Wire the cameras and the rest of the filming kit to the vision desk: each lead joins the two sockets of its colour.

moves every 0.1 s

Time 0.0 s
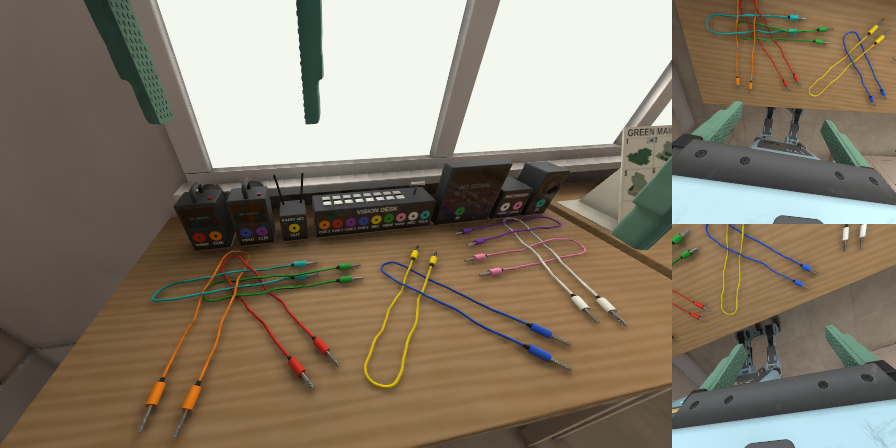C537 R574535286500600499600500501110e622491227 L482516301499600500600501502110e420497274 E500536

hold
R500497500 L500497500
R500491499e498490497 L500491499e500491498
R500483499e498481495 L500483498e500482496
R500476499501500500500e497476495 L500476498501500500500e501477495
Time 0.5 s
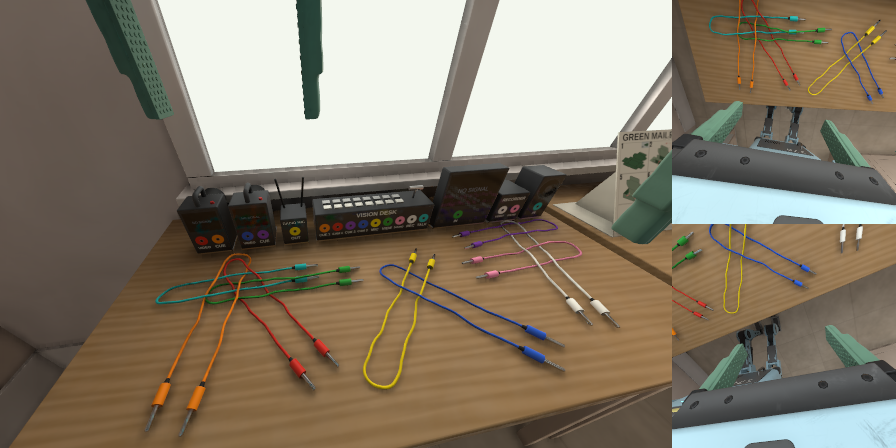C537 R574534287500600500600500501110e622491227 L482515301499600500600501502110e420498274 E500536

R500473499e496476496 L500472499e504476495
R500474500e496476497 L500473500e504476495
R500478500e497477498 L500478500e502478496
R500480500e498478498 L500481500e501480497
R500480500e498478498 L500480501e501480497
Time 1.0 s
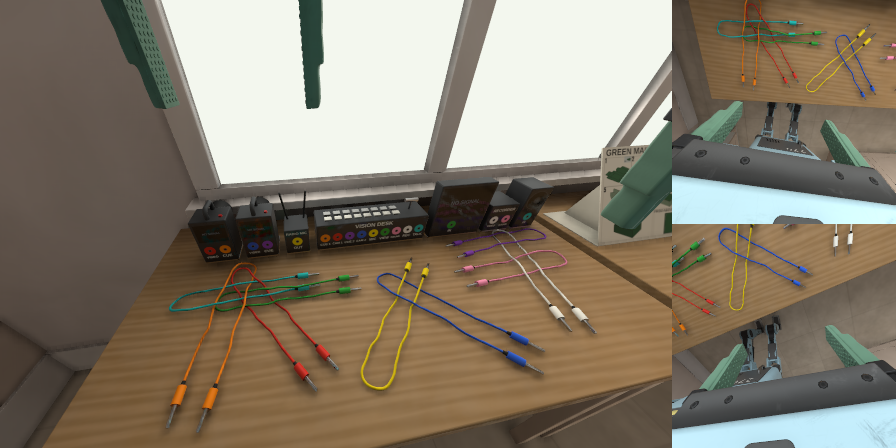C537 R574533290500600500600500501110e620491229 L482514304499600501600501501110e422498275 E500536

R500480501e498477498 L500480501e501480497
R500484501e498477499 L500484501e500481498
R500491502e500482501 L500492502e498486500
R500499502499500500500 L500499503499500500500e498495501
hold
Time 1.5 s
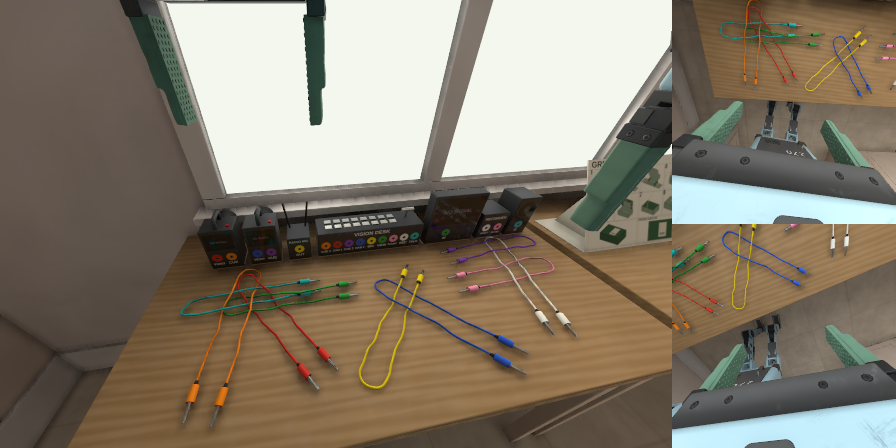C537 R574537294500600499600500501110e619490232 L482519309499600500600501502110e422499278 E500536

hold
hold
hold
hold
L501500500500500499500
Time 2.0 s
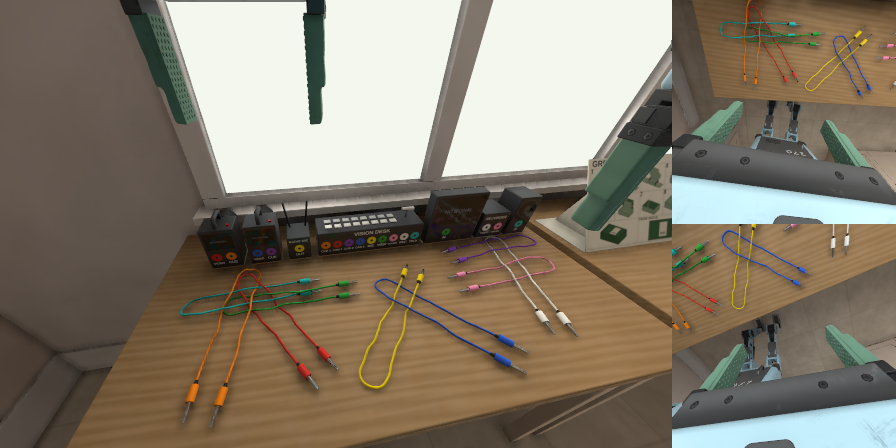C537 R574537294500600499600500501110e619490232 L482518309499600500600501502110e422499278 E500536

L504501499499500497500
L508502497498499496500
L512503496497499494500e499501500
L515503494495498492500e498502501
L518502493494497489500e497504502
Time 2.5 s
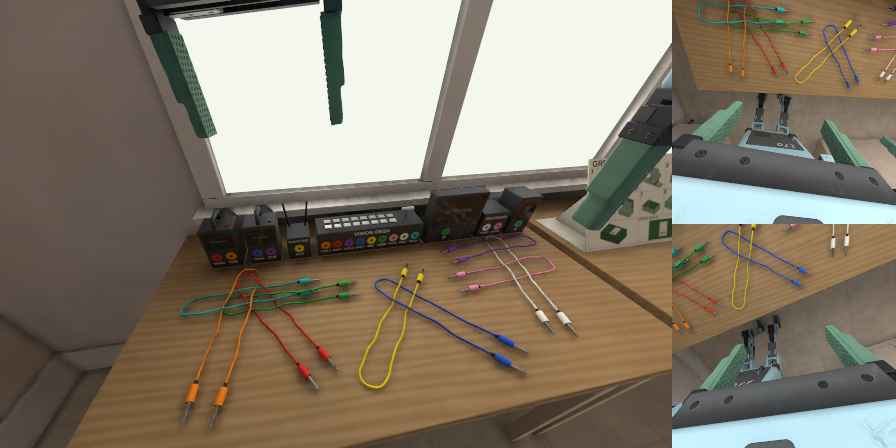C537 R574536294500600499600500501110e619490232 L487519307508600495600492503110e421500278 E500536

L521502491493497488500e497505503
L524501490491496486500e497506504
L527498488489495484500e496506504
L529496486487494483500e496506504
L530492485485493482500e495507504
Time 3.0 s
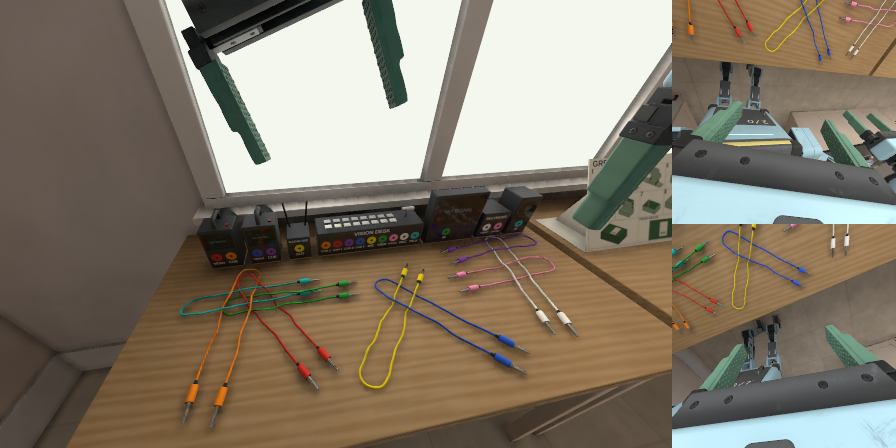C537 R574536294500600499600500501110e619490232 L503519300539589478592464518110e419503280 E500536

L531488484482491482500e495509505
L531483485479490481500e495510506
L530477486477489481500e494510505
L528472488474488481500e493511505
L526467492470487481500e493511505
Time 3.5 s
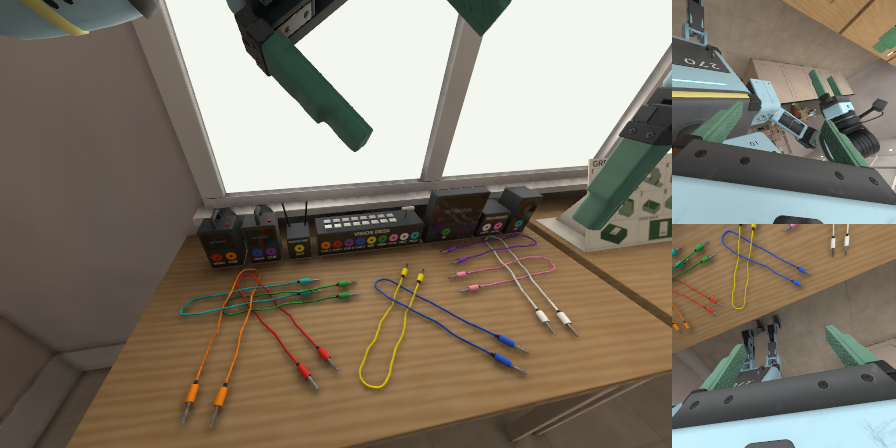C537 R574536294500600499600500501110e619490232 L519507293572556459568451554110e417508283 E500536

L523463497467487482500e493512505
L520460504464486483500e494513506
L516459512462485484500e493514506
L511460520459485485500e492514505
L506463528457486486500e492514505
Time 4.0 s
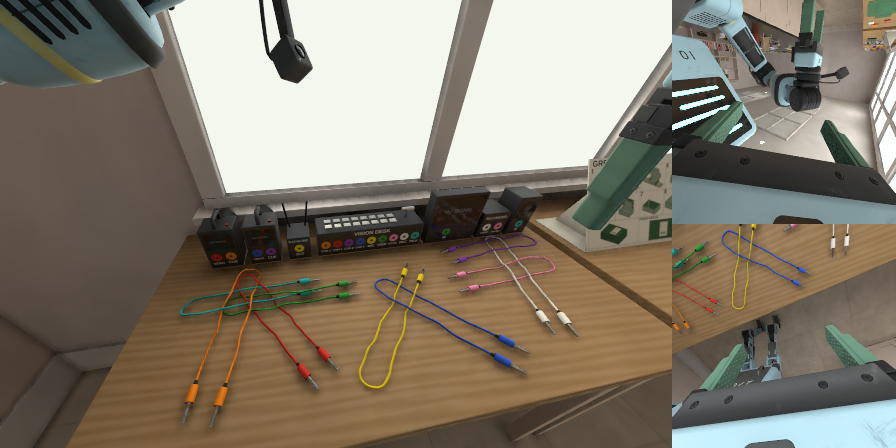C537 R574536294500600499600500501110e619490232 L528486299593500463537489592110e414514286 E500536

L502468537454486487500e492515505
L498475543453487489500e492514504
L495485550451488490500e493514504
L492494554451488491500
L490507557450489493500
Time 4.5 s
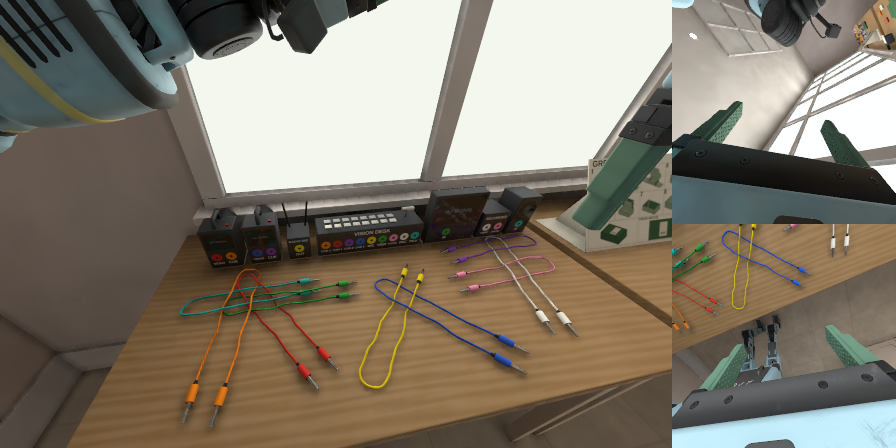C537 R574536294500600499600500501110e619490232 L525477325594465504520564574110e410521288 E500536

L489518556449490494500
L488530554449490495500
L488541548449490496500
L488550541451491497500e494513502
L488557533452491498500e494514502
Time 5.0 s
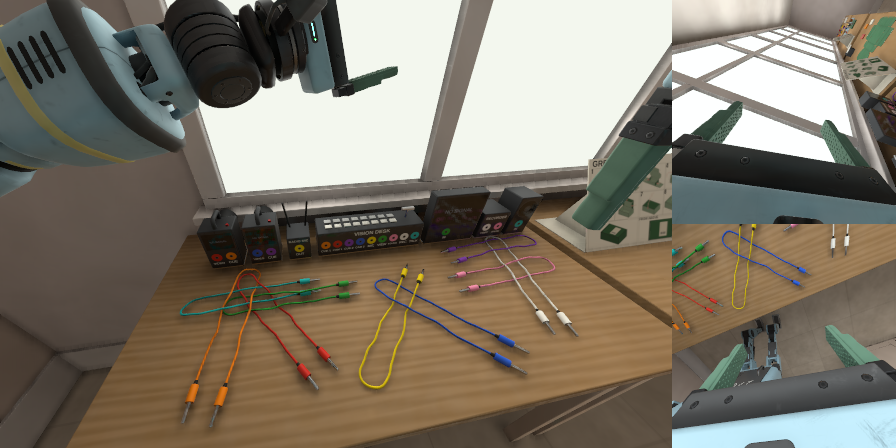C537 R574536294500600499600500501110e619490232 L519498350586484548521598495110e406528289 E500536

L487563525453491500500e493514501
R500500500 L487568517455492503500e494514502
L485576511459492506500e494513501
L483582506462491509500
L479585500465491513500
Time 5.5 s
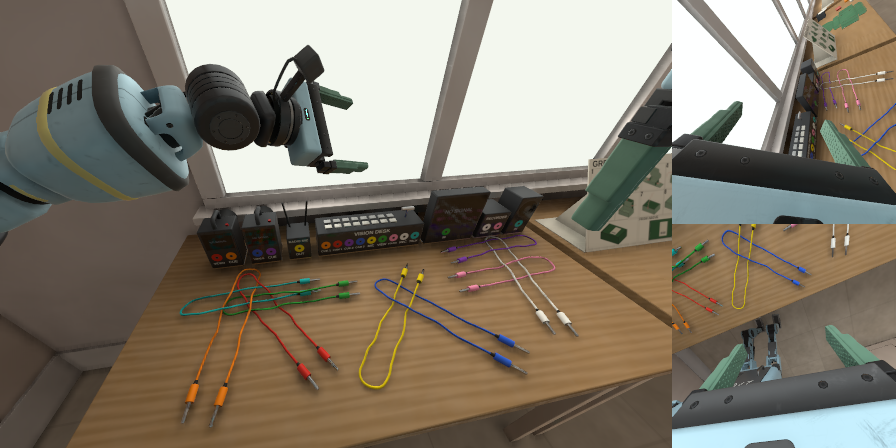C537 R574537294500600499600500501110e619490232 L511534357577529557522572434110e403536290 E500536

L478580493468493514500
L476577487470495514500
L474573482473496515500
L473568480476497515500e496507499
L471565479478499516500e496508499
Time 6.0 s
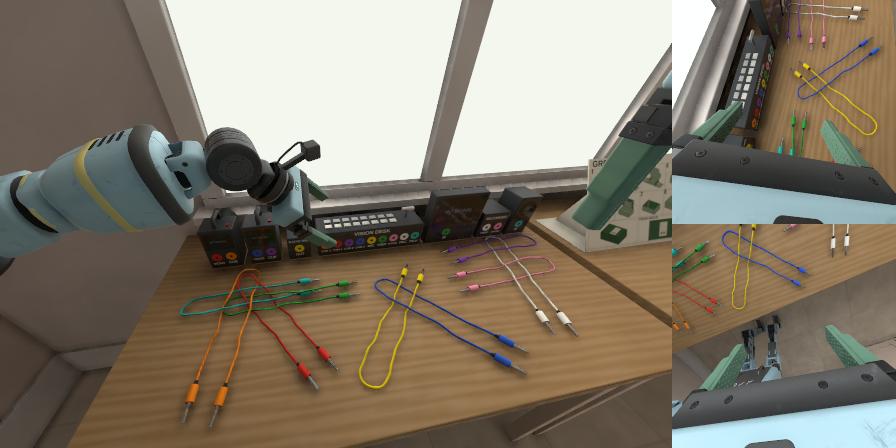C537 R574536294500600499600500501110e619490232 L496578348556576533515530406110e400543289 E500536

L469560479481501516500e496509499
L469555479484502515500e498508500
L472547480486503514500e497507499
L475539481488503512500e499505500
L479530484490502509500
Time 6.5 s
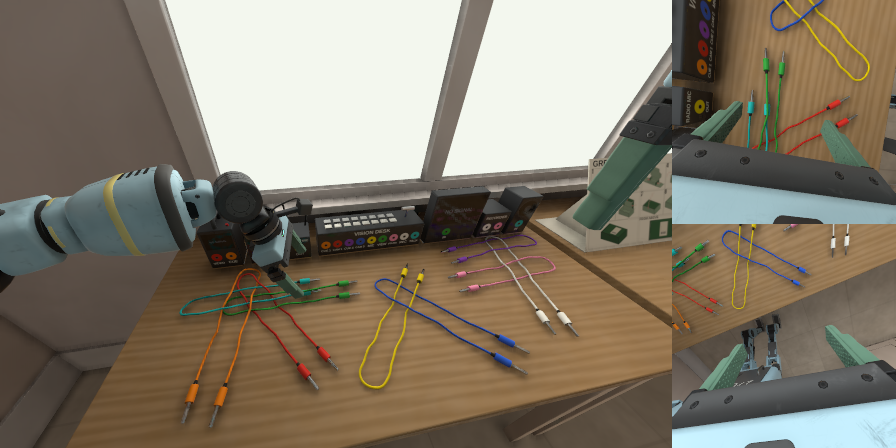C537 R574536294500600499600500501110e619490232 L481603337536593508507506400110e398547289 E500536

L484520488493502506500
L490514492495502504500
L495507496497501502500
L498502499499500501500
hold
hold
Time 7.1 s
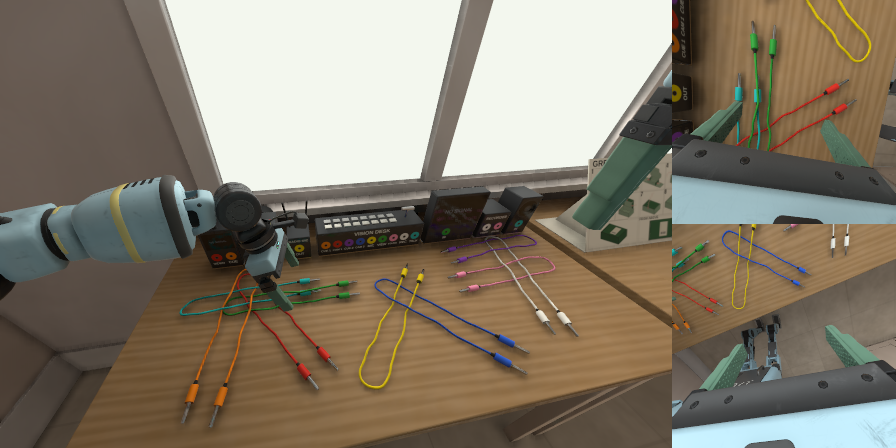C537 R574536294500600499600500501110e619490232 L477608334531595501505500400110e397549288 E500536

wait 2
R502500500
R505499500501500501500
R509498500502499502500
R513498500503499503500e509507490
R517498501504498503500e511508488
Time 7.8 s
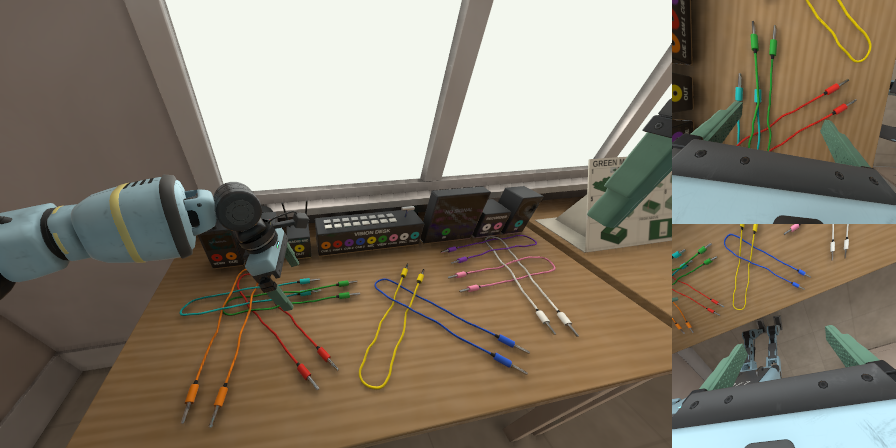C537 R577536294498600501600502502110e622492230 L477608334531595502505500400110e397549288 E500536

R519498501505498504500e515512487
R522499500506498504500e518516486
R525501500506497505500e519520485
R526502500507495506500e520523484
R527504501507495506500e521527485
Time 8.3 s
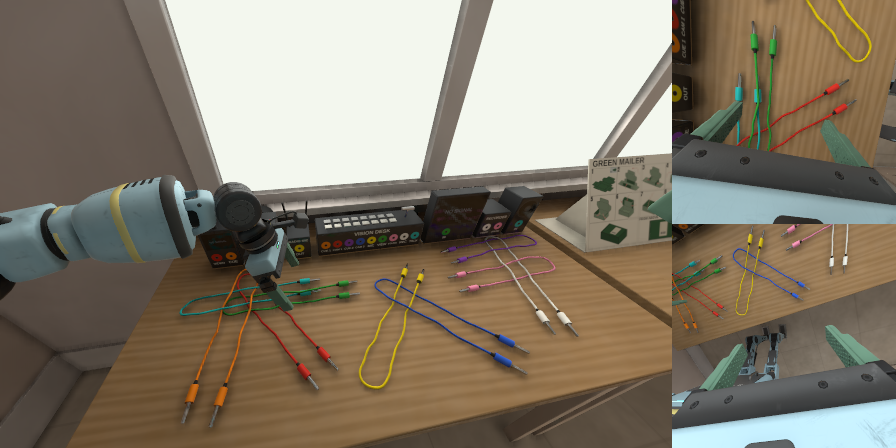C537 R590536294487598512599512508110e632502222 L477608334531595501505500400110e397549288 E500536

R527506501508494506500e522531487
R526510502509492506500e522536489
R523512503509491506500e521539491
R520515505509490507500e519542496
R515517508510488507500e517544500
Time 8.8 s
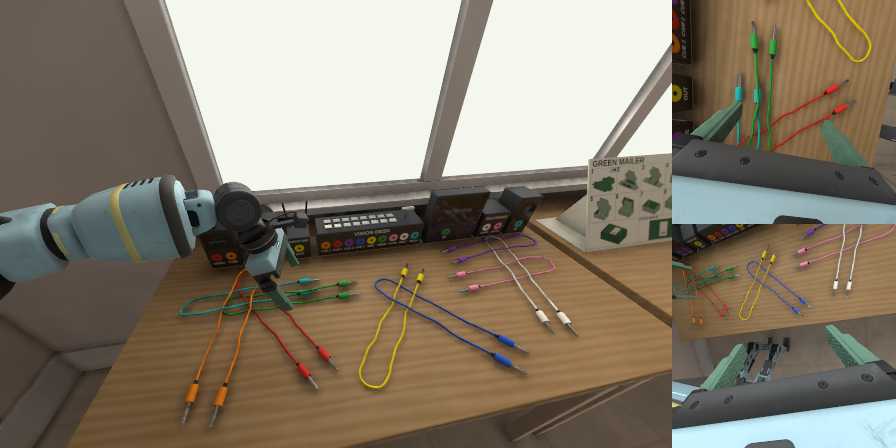C537 R603541296472593525594522526110e644522217 L477608334531595502505500400110e397549289 E500536

R509520511511487506500e515547506
R503521514511485505500e512547512
R497520518512484504500e508545518
R489519521512483503500e504545522 L500501500
R481517522513481503500e501543529
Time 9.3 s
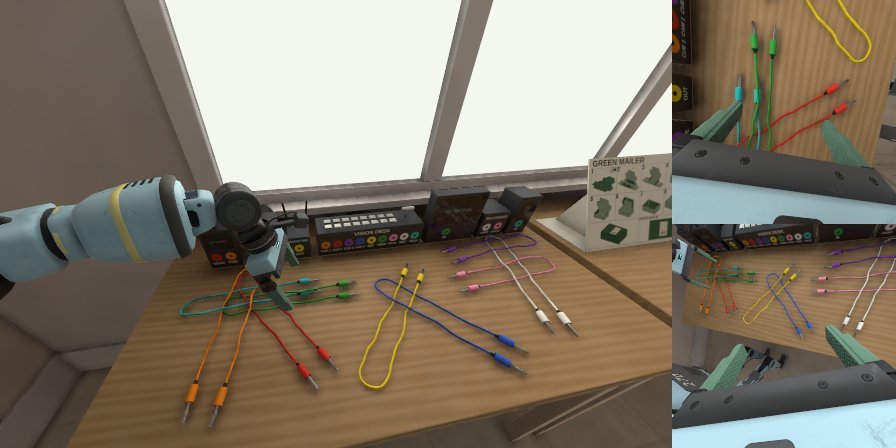C537 R603552304455583533580521556110e649547225 L477609334531595502505500400110e397549289 E500536

R475516524513480502500e497539533
R469517526512480500500e493535537
R465519527511480499500e488531543
R461522527509481498500e485526542
R458528527506482497500e482523542
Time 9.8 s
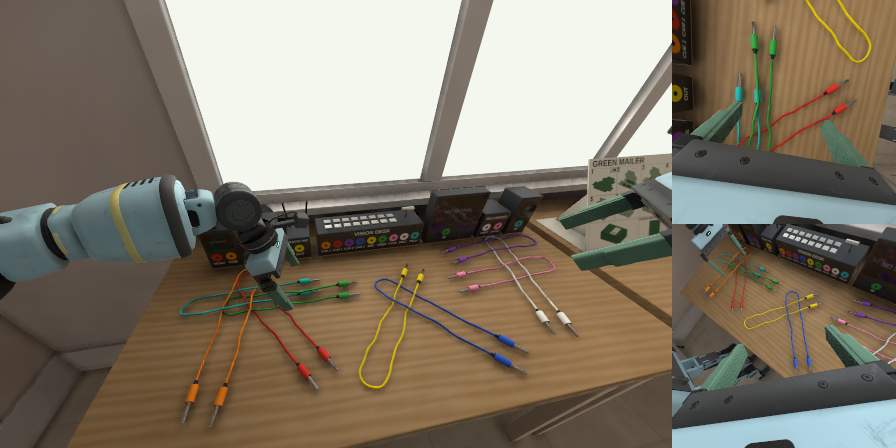C537 R585562318442576530553507585110e644566245 L477608334531595502505500400110e397549289 E500536

R456532525504483495500e479519542
R456537522501484493500e477517540
R457540517500485492500e476514536
R460540513499486492500e476512532
R464540509498488491500e476511528
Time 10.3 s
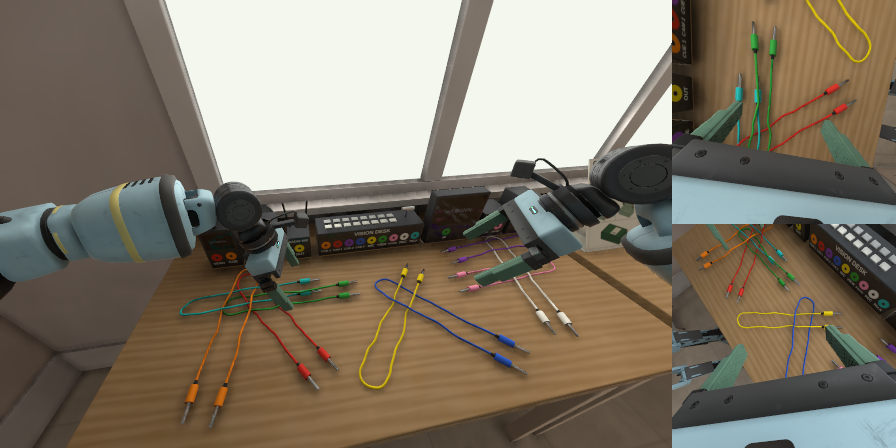C537 R562582328445582514525500597110e632574266 L477608334531595502505500400110e397548288 E500536

R467539507498489491500e477509525
R470535504498490491500e479506521
R473532501499490491500e480506519
R476528500500491492500e482505516
R479524500500492493500e483504514
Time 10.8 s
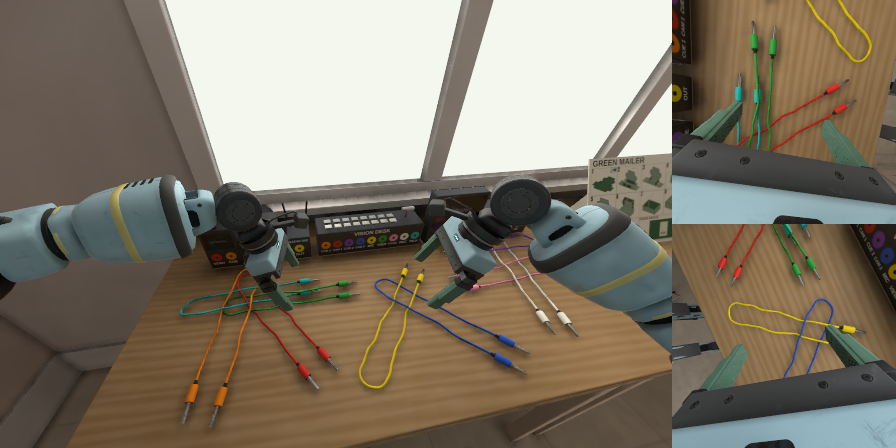C537 R546600330457590502506500600110e620578277 L477608334531595501505500400110e397549288 E500536

R483519499500493494500e486502511
R486516499500494495500e489501509
R490512499500496496500
R493507499500497497500
R497504499
